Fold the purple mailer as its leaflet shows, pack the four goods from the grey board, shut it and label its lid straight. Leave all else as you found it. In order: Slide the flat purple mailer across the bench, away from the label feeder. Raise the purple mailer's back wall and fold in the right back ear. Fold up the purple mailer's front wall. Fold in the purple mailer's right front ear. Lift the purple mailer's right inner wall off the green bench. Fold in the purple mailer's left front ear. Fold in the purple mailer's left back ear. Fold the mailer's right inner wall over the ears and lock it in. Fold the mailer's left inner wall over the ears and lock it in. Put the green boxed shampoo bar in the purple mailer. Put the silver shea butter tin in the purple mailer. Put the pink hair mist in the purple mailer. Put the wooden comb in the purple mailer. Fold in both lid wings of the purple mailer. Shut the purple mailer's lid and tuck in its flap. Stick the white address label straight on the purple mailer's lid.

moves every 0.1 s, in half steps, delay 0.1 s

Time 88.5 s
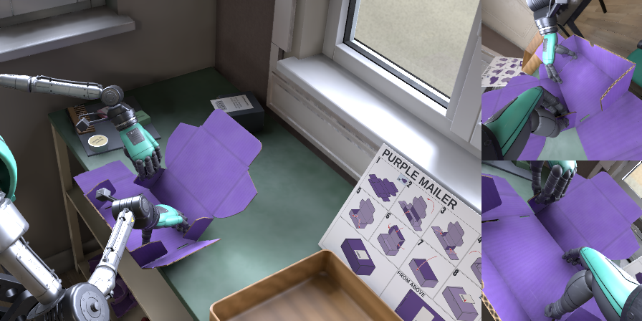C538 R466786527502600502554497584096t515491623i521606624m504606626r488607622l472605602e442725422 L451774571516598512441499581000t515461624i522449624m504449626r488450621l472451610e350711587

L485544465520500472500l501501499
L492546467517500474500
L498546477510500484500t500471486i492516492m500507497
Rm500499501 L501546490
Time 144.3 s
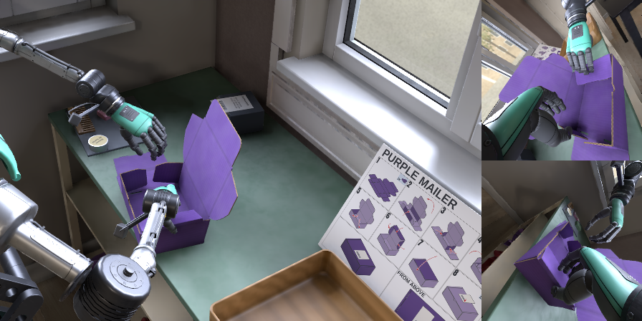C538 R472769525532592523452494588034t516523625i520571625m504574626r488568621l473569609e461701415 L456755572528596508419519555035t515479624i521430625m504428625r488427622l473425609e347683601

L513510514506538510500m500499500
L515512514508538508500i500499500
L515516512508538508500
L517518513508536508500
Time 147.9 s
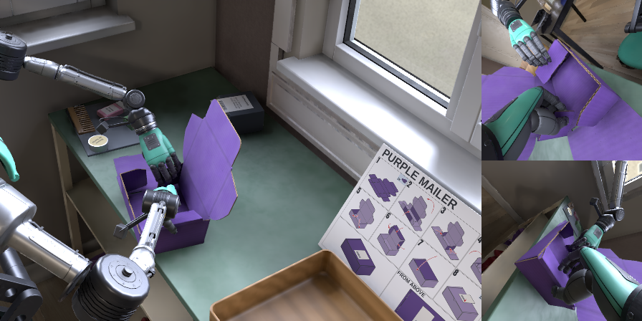C538 R472769525533592523453495588034t515524625i520572625m504574626r488568621l473569609e461701415 L464779575527596510465501593000t516457624i522444626m504448624r488451620l472450609e371698589

hold
L488542499
R501512502499500502500
R501508502509500505500
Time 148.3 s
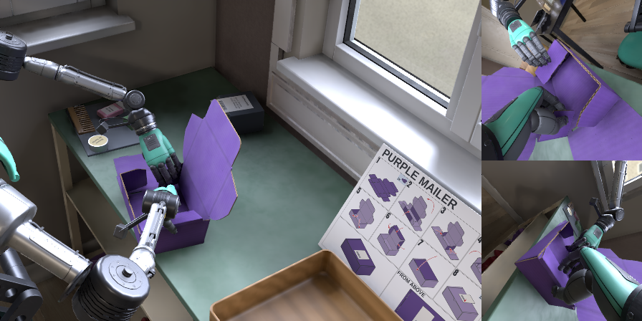C538 R472769525533592523453495588034t515524625i520572625m504574626r488568621l473569609e461701415 L464779575528596510465501594000t516456624i521443626m504448624r488451620l472450609e371698589

R501498502522498510500
R500488500532498513500
R502486501534500513500
R506490502523502508500
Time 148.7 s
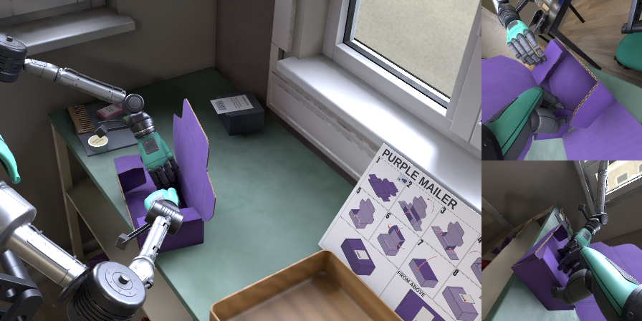C538 R471769525526589538453477585036t516522625i521572625m504574626r488568621l473569609e460701411 L463782574527596509465500594000t517455623i521441627m504447624r488451620l472450609e370699589

R505494503510500503500t499505499
hold
R503500505
R503502505500500500500
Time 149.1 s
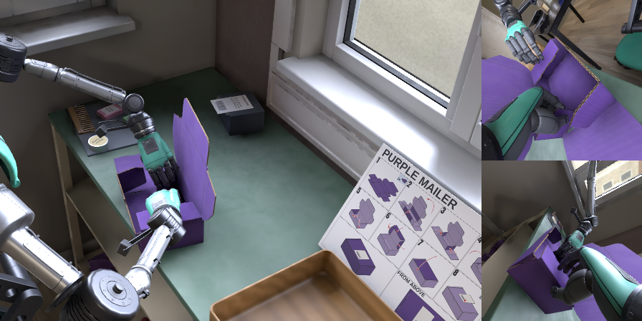C538 R472768525524586544454470584036t517522625i521572625m504574626r488568621l473569609e457702408 L463782574527596509465500594000t517455623i521441627m504447624r488451620l472450609e370699589

hold
R503500505499500498500
R502506507496504493500e514480508
R502510507492508485500e516480510
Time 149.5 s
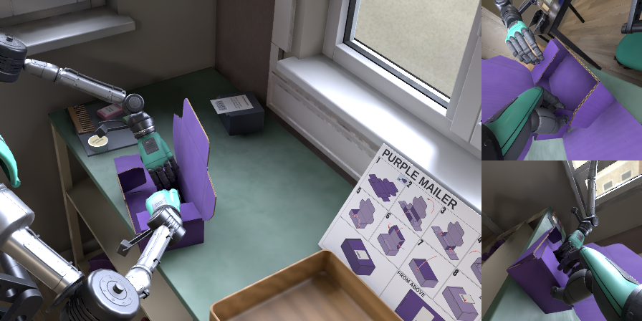C538 R472768525525586544454471584036t517522625i521572625m504574626r488568621l473569609e458702408 L463782574527596510465500594000t517455623i521441627m504447624r488451620l472450609e370699589

R502510507490510483500e502502507
R502514507489510480500
R507516506489512480500t499506499m500499500
R509516506489512480500t500506499i500498500
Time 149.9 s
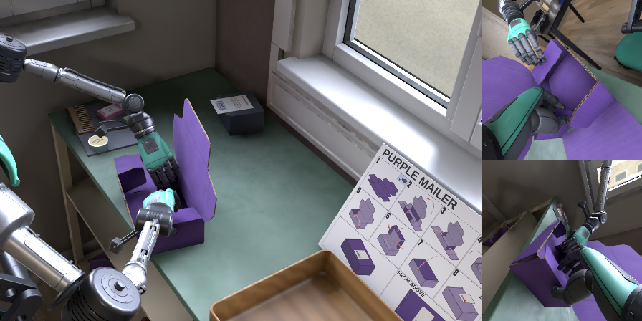C538 R472769525538585536456482588035t516523625i521572625m504574626r488568621l473569609e458702409 L463782574527596510465500594000t517455623i521442627m504447624r488451620l472450609e370699589

R509518506489512480500t500508498i500497499m500499499
R509518506493510481500t500506499
R511520505493508486500t500506499i500496499
R513520506495506488500t501509499i499495500m500499500
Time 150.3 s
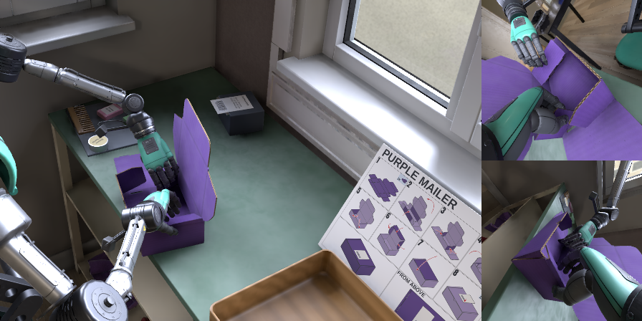C538 R473772526552581528461493592032t515525624i521571625m504572625r488568621l473569609e451712410 L463782574527596510465500594000t517455623i521442627m504447624r488451620l472450609e370699589

R513522506494506490500t501514497i499493499m500497500
R511524505494506490500t502516497i500492499
R512526503494506490500t502514497i501494499m500499500
R503502503499500502500t502511498i501496500m500501500 L503504503500500500500
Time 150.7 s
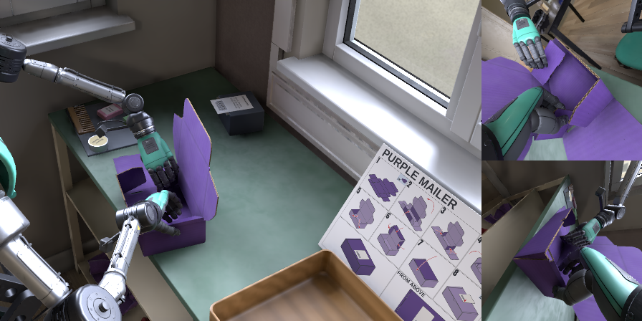C538 R474772526557578525464496593030t514525624i520571625m504570625r488568621l473569609e449714411 L463782574527596510465500594000t517455624i521442627m504447624r488451620l472450609e370699589

Rt502510498
R505504505
Rt501508498
hold
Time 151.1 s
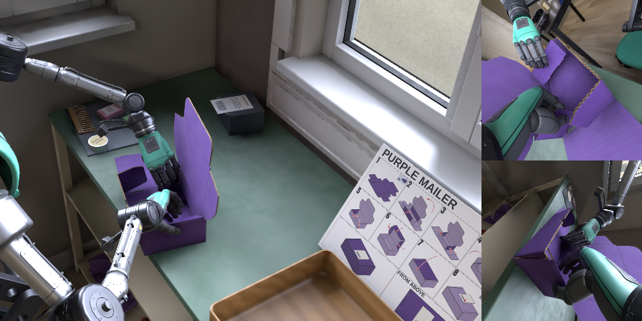C538 R474772527556579526463495593030t515526624i521572626m504571625r488568621l473569609e450714411 L464782575527596510465500594000t518455624i521441627m504447624r488451620l472450609e370699589

hold
R502512501t501507499i500496499 L501510498
R502520499t500505499i500497499m500501500 L501514498
R502524499t501504499i500498499
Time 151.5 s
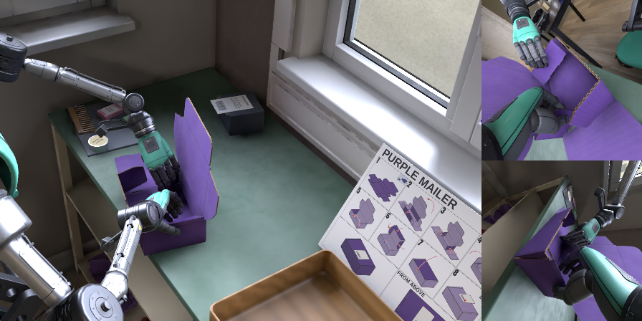C538 R474772527556578527463495593030t514526624i520571625m504571625r488568621l473569609e450714411 L463782575528596510465500594000t517455624i521441627m504447624r488451620l472450609e370699589

R503526497t502503500m500501500
R503528497t503505500 L501514498
R505528495t503508499i502496500
Ri502495500
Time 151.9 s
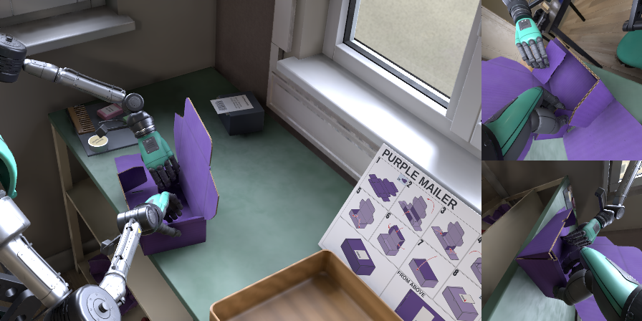C538 R474774527556578528463494593032t513525624i519573625m504572625r488568621l473569609e449715411 L463782575528596510465500594000t517455624i521441627m504447624r488451620l472450609e370699589

Rm500499500
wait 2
R505526495
R507530496
R508534494
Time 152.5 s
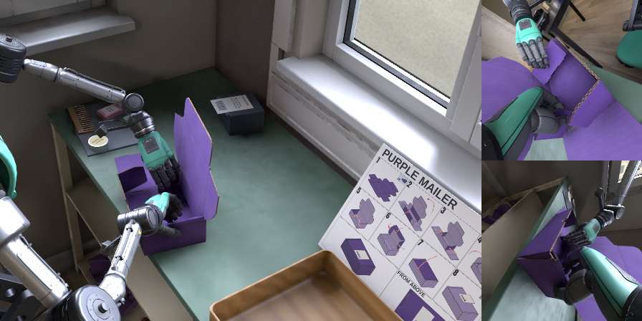C538 R474774527556578528463493593031t513526624i519574625m504571625r488568621l473569609e449715411 L463782575528595510465500594000t517455624i521441627m504447624r488451620l472450609e370699589

R508536494
Rt503508499
hold
hold
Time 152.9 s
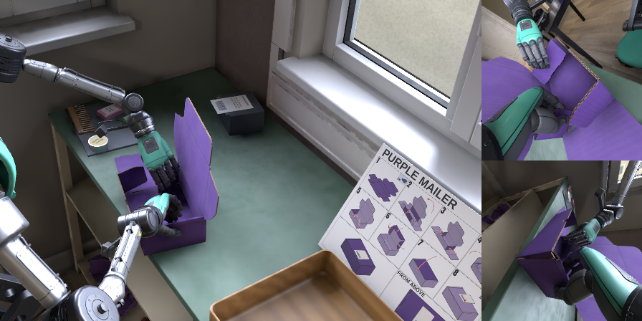C538 R474774527556578529463492592032t512526624i519575625m504571625r488568621l473569609e449715411 L463782575528595510465500594000t517455624i521442627m504447624r488451620l472450609e370699589

R510532494
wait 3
R505526495 L500510500t501486494i499511496m500503498
R503522497 L499508504t499500500i500501500m500501500
R502520499 L498504508t500501500i500499500m500499500r500499500l500499500
L496502514t500501500i500498500m500498500r500498500l500498500
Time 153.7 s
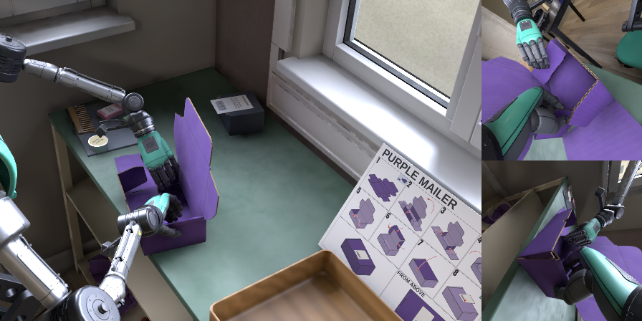C538 R474774527556578528463493593032t512526624i519575625m504571625r488568621l473569609e449715411 L463782575527596510465500594000t517457624i521441627m504447624r488451620l472450609e370699589

L495502517t500501500i500498500m500498500r500497500l500497500
L495500517t500502500i500497500m500497500r500497500l500496500
L497500518t499511499i500494499m500491500r500488500l499489500
L497500518t498519499i500490498m500485500r499482501l500483500
